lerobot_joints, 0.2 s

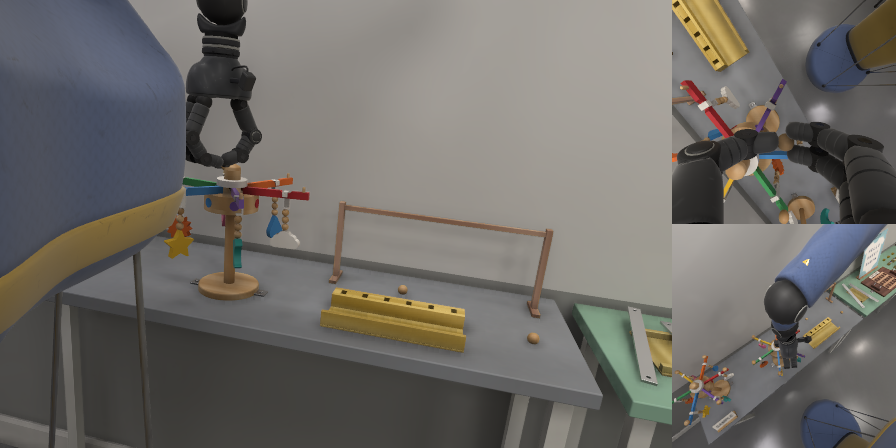R joints 111 21 -112 126 -68 8 46, 565 -11 265, -2 -1 -100, -83 56 1, 8, tips 0 -17 158, 15 11 160, -15 15 161. Torso joints 780. Base. Camera -210 -390 404, 94 20 -26, 23 -97 9
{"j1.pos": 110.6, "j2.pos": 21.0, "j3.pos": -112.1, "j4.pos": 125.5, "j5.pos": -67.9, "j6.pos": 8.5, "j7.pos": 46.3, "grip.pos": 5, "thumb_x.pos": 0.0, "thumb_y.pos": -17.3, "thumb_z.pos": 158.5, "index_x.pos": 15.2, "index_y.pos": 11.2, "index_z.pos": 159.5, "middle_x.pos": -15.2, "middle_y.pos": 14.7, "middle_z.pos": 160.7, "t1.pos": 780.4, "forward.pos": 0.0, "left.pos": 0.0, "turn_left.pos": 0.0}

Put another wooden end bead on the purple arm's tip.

{"j1.pos": 110.2, "j2.pos": 24.2, "j3.pos": -113.2, "j4.pos": 128.9, "j5.pos": -68.3, "j6.pos": 6.9, "j7.pos": 50.6, "grip.pos": 0, "thumb_x.pos": 0.0, "thumb_y.pos": -14.8, "thumb_z.pos": 157.5, "index_x.pos": 15.2, "index_y.pos": 9.7, "index_z.pos": 158.7, "middle_x.pos": -15.2, "middle_y.pos": 11.9, "middle_z.pos": 159.6, "t1.pos": 780.6, "forward.pos": 0.0, "left.pos": 0.0, "turn_left.pos": 0.0}
